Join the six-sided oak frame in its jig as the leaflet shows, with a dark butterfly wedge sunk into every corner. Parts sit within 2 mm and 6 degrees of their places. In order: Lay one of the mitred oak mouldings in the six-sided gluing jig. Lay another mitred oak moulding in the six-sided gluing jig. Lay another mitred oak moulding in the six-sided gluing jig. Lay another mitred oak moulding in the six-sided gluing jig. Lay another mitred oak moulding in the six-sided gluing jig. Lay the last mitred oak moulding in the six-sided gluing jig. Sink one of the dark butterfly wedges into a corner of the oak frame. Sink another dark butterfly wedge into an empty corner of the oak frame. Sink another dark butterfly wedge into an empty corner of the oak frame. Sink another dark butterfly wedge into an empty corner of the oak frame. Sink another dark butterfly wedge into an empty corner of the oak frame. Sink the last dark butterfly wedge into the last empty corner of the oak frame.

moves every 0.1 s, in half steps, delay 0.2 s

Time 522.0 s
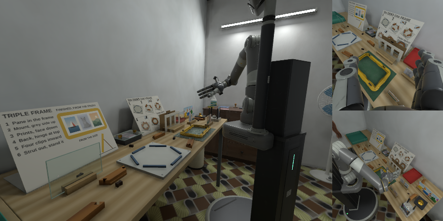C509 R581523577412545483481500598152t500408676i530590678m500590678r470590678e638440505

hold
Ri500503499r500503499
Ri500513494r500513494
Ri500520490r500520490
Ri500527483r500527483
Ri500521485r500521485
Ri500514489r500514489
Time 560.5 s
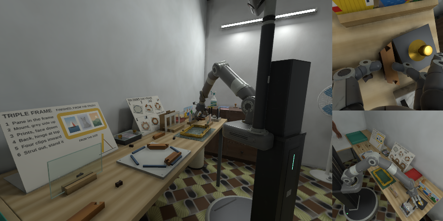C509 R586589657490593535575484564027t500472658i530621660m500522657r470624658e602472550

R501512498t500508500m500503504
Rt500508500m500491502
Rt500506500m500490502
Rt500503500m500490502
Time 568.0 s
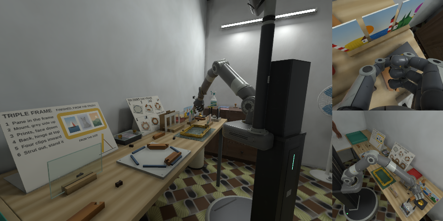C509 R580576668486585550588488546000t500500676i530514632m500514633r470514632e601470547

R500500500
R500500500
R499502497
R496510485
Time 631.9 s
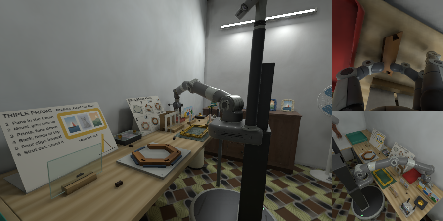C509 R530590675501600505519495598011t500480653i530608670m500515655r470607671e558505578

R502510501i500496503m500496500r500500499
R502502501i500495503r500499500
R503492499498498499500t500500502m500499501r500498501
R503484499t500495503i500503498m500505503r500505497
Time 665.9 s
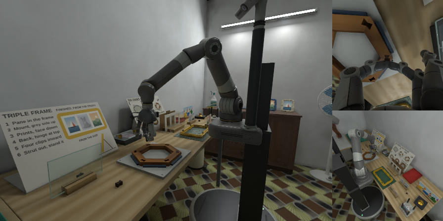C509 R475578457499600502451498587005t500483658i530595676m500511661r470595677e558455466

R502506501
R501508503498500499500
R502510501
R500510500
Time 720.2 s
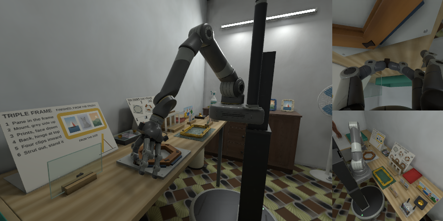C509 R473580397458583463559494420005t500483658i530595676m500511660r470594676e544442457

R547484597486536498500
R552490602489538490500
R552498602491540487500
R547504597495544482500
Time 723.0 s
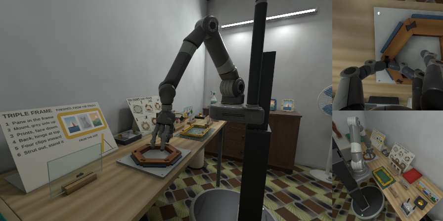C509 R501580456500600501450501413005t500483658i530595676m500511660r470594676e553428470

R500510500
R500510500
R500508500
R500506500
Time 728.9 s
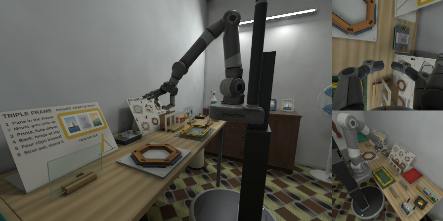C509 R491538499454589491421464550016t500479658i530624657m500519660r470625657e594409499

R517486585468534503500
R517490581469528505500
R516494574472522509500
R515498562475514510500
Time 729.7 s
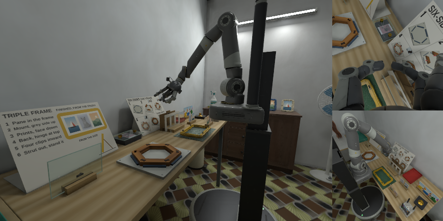C509 R498533532441577474451492587016t500479658i530624657m500519660r470625657e592410504

hold
hold
hold
hold
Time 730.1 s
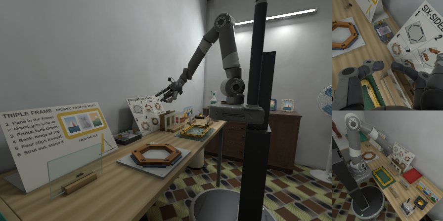C509 R499533534439574472452493587016t500479658i530624657m500519660r470625657e589410505

hold
B499500506
B497500515
B495500524
R501498498 B493500533
B491500541
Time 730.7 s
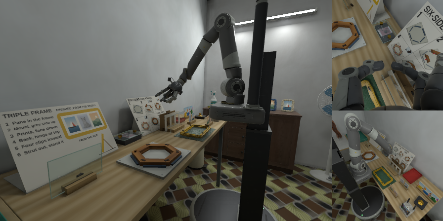C509 R498533532440574471450493586016t500479658i530624657m500519660r470625657e589410504

R501500498 B490500549
B488499556
B487499563
R501500498 B486499567
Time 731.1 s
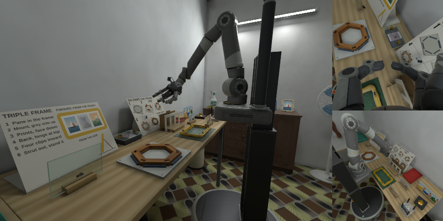C509 R498533515444574464440493580016t500479658i530624657m500519660r470625657e592410499

B485499571
B484499576
B483499579
B483499580
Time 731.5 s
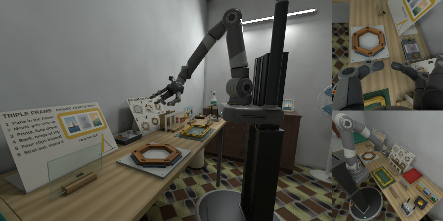C509 R501533488452574453425493566016t500479658i530624657m500519660r470625657e596410491

R500498500 B483499580
B483499579
B483499578
B484499576
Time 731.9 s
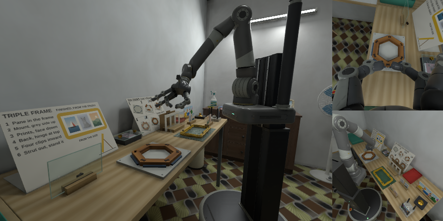C509 R514533453467574442410493543016t500479658i530624657m500519660r470625657e606410481

B485499572
B486499566
B487499560
B489499554
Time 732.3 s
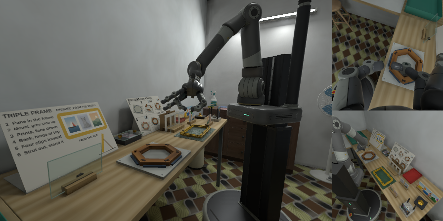C509 R530533430479574437403493524016t500479658i530624657m500519660r470625657e613410477

R499500502 B490499547
B491499539
B493499531
R499500502 B496500522
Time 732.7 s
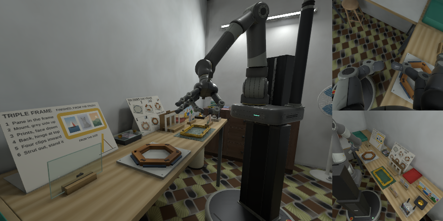C509 R546533414490574434400493507016t500479658i530624657m500519660r470625657e620410475

B498500513
R497500501 B500500505
B507500504
B518500508
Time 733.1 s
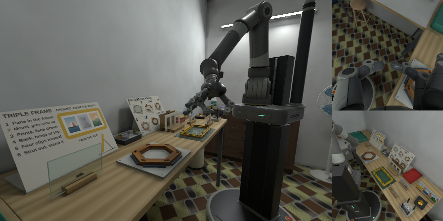C509 R553533408495574433400493500016t500479658i530624657m500519660r470625657e623410474

B530500513
B540500518
B548501523
B555501527
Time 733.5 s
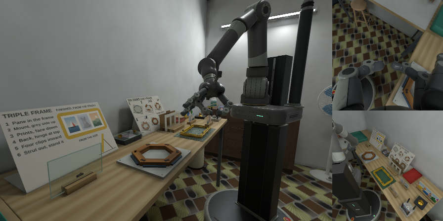C509 R549533403496574433400493498016t500479658i530624657m500519660r470625657e617410469

B561501528
B564502529
B566502530
B565502528
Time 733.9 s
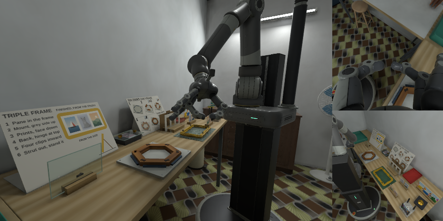C509 R536533382501574433401493491016t500479658i530624657m500519660r470625657e599410454

B562501527
R502500501 B556501524
B550501523
B542501519
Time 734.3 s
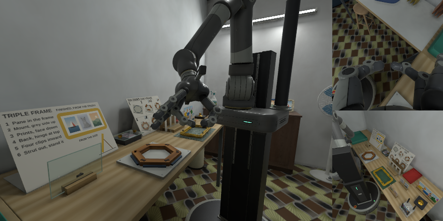C509 R523533356507574434402493482016t500479658i530624657m500519660r470625657e579410433

B532501514
R501498503 B520500509
B509500503
hold
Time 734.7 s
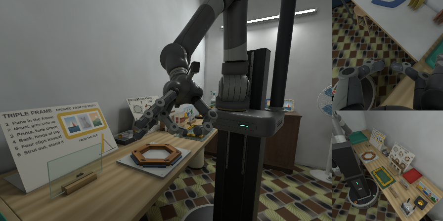C509 R515533338512574434403493476016t500479658i530624657m500519660r470625657e567410419

hold
hold
hold
B500500500
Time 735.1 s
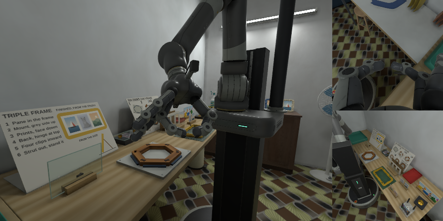C509 R515533337512574434403493475016t500479658i530624657m500519660r470625657e566410417

hold
Re505500494
hold
Re507500490
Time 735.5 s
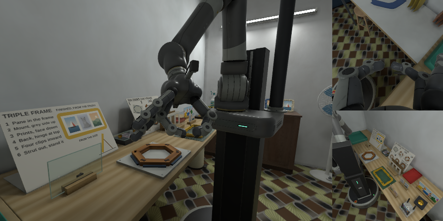C509 R515533337512574434403493475016t500479658i530624657m500519660r470625657e566410417

hold
Re508502488
hold
Re509502486
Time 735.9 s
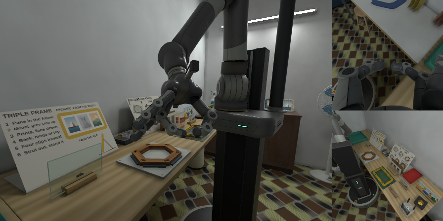C509 R515533337512574434403493475016t500479658i530624657m500519660r470625657e567410415

Re511502481
hold
Re511504481
Re517504473
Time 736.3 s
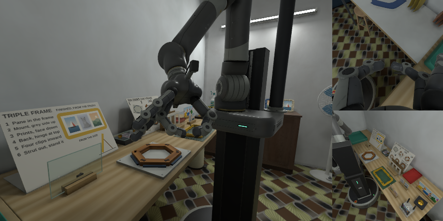C509 R515533337512574434403493475016t500479658i530624657m500519660r470625657e569411412

Re518506471
Re517506468
Re519508465
Re522512462
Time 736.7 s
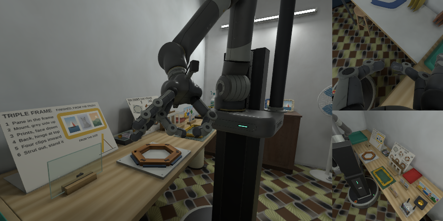C509 R515533337512574434403493475016t500479658i530624657m500519660r470625657e572412407

Re524514458
R495500497500504500500t500491500m500508500e522512466
R484500497501512503500e521508479
R474498494503522504500e526506483
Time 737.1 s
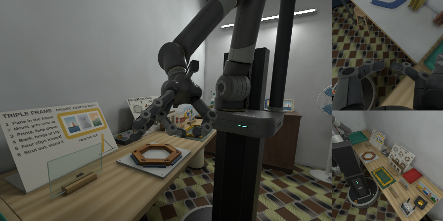C509 R515533337511574434403493475017t500479658i530624657m500519660r470625657e577414399

R463496494503530504500e538510476
R452496493504538506500
R443492493505548509500
R437484497505554509500
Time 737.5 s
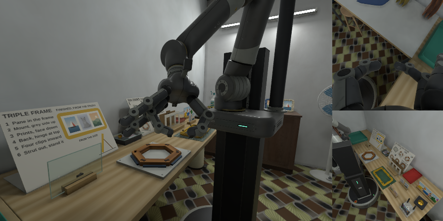C509 R507532335497576435401491494032t500471658i530624657m500527660r470625657e583416394

R432476503502560510500
R426474512499562511500
R427472523496562509500
R426474536491560509500
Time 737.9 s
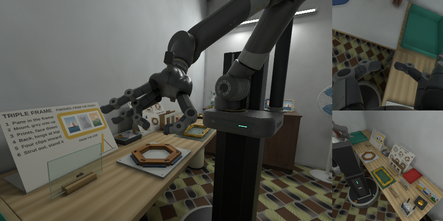C509 R492528336467577445407485534033t500471658i530624657m500527660r470625657e599425381

R424476548487558509500
R421482560482554509500
R419488568480552510500
R413498572480548510500
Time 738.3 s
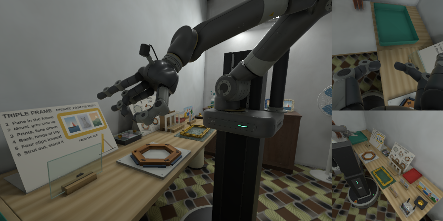C509 R476523345442570459432485572033t500471658i530624657m500527660r470625657e608439368

R407508571481542509500
R401518570479538508500
R399530570480534506500
R401540570483528503500
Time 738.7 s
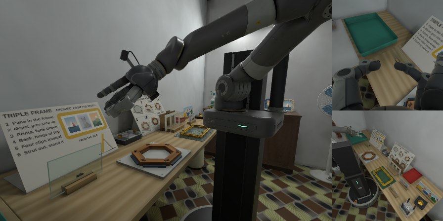C509 R456522360426561472461495592033t500471658i530624657m500527660r470625657e599447356

R402546571484524501500
R404554572486522496500
R410562570488522488500
R419570564490526478500
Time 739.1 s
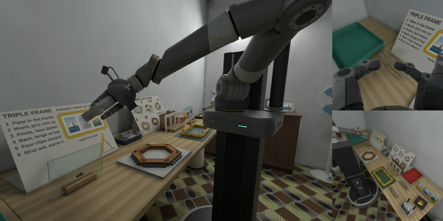C509 R434531375420557480480507598033t500471658i530624657m500527660r470625657e574456346

R430576555494530466500
R446572541496530461500
R463558527498526462500e423508528
R474550517498522462500e437554497
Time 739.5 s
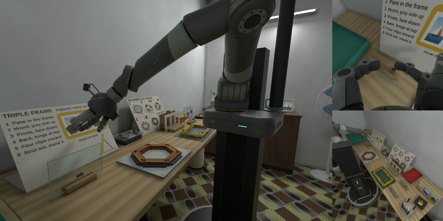C509 R417547388430571490502516599033t500471658i530624657m500527660r470625657e548457351

R482558509501522456500e435584487
R486566507502524448500e421586503
R491568505502526444500
R497566501502524444500
